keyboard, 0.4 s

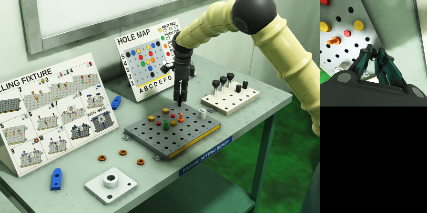R 106 838 1444, 0 100 0, 0 0 100, 18. Camera 913, 2 53 85, 100 -3 0

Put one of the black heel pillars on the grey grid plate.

> f8 x18
